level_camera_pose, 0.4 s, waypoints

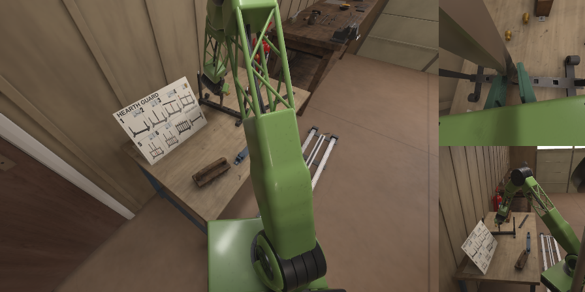R 18 604 913, 21 70 69, 95 1 -30, 20. Base. Camera 1487, 0 78 62, 100 0 0
R505651478521570569595501470020 B500500500

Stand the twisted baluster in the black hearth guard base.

R504651478522569569595500470000
